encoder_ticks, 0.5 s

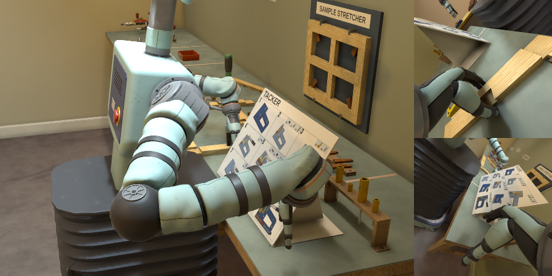R joints -41 61 51 126 144 -101 -34, 221 -421 141, 0 0 -100, 34 94 0, 81, tips 13 -10 103, 18 89 104, 3 90 105. L joints 13 70 -19 114 120 -79 -43, 356 290 15, -1 1 -100, -1 100 1, 54, tips 13 -6 105, 17 -72 106, 3 -72 105. Torso joints 211. Base. Camera -181 -1213 693, 26 89 -37, 96 -28 0
1585,2739,2625,3485,3692,894,1656,81,13,-10,103,18,89,104,3,90,105,2197,2840,1834,3341,3418,1145,1564,54,13,-6,105,17,-72,106,3,-72,105,211,0,0,2048

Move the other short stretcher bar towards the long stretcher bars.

1585,2739,2625,3485,3692,894,1656,81,13,-10,103,18,89,104,3,90,105,2206,2888,1857,3376,3465,1140,1595,54,13,-6,105,17,-72,105,3,-73,105,211,0,0,2048
